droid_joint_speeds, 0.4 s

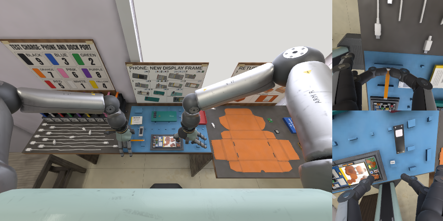R joints 93 20 -125 113 -59 -10 -82, 402 -107 54, -1 -4 -100, -15 -99 4, 61, tips 0 -40 145, 23 102 129, 0 38 147, -23 102 129. L joints 83 42 -118 111 -61 -16 -25, 418 215 22, -1 0 -100, 100 -1 -1, 3, tips 0 12 129, 23 -81 144, 0 -8 131, -23 -80 145. Torso joints 806. Base. Head 0 54. Camera 128 2 721, 59 0 -81, 0 -100 0

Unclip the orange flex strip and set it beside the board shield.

[0.00, 0.00, 0.00, 0.00, 0.00, 0.00, 0.00, 0.52, 0.000, 0.000, 0.000, 0.000, 0.000, 0.000, 0.000, 0.000, 0.000, 0.000, 0.000, 0.000, -0.06, -0.01, -0.01, -0.05, 0.06, -0.04, -0.03, 1.00, 0.000, 0.000, 0.000, 0.000, 0.000, 0.000, 0.000, 0.000, 0.000, 0.000, 0.000, 0.000, 0.000, 0.000, 0.000, 0.000, 0.00, 0.00]
